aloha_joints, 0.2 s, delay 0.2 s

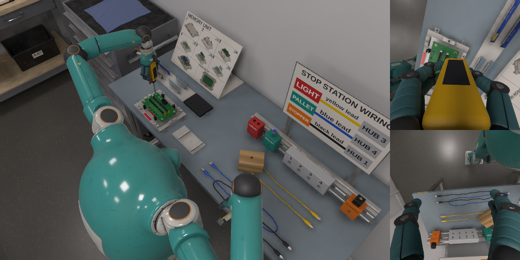R joints 94 126 -45 143 138 -100 -42, 169 -330 292, 1 0 -100, 0 100 0, 126, tips 0 -75 146, 12 74 147, -12 74 147. L joints 83 107 -77 100 -73 85 34, 368 510 172, 0 -1 -100, 92 38 -1, 35, tips 0 27 145, 12 -26 146, -12 -25 146. Torso joints 483. Base. Camera -109 -533 1206, 34 50 -80, 79 -61 -4
[1.455, 1.863, -1.351, 1.741, -1.275, 1.483, 0.592, 0.28, 0.000, 0.027, 0.145, 0.012, -0.026, 0.146, -0.012, -0.025, 0.146, 1.640, 2.197, -0.792, 2.495, 2.401, -1.741, -0.735, 1.00, 0.000, -0.075, 0.146, 0.012, 0.074, 0.147, -0.012, 0.074, 0.147, 0.483, 0.000, 0.000, 0.000]

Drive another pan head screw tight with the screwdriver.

[1.449, 1.862, -1.350, 1.738, -1.271, 1.481, 0.678, 0.16, 0.000, -0.003, 0.133, 0.012, -0.002, 0.138, -0.012, 0.001, 0.136, 1.641, 2.195, -0.790, 2.495, 2.402, -1.742, -0.733, 1.00, 0.000, -0.075, 0.146, 0.012, 0.074, 0.147, -0.012, 0.074, 0.147, 0.483, 0.000, 0.000, 0.000]
